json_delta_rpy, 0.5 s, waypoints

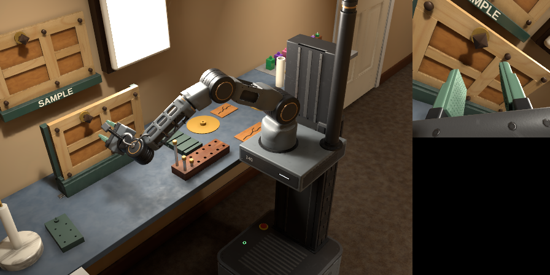R 607 -344 1117, 0 -100 1, -71 1 70, 46. Base. Camera 1268 874 1964, -57 -61 -56, -71 70 -5

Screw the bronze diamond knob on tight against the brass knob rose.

{"done": true}
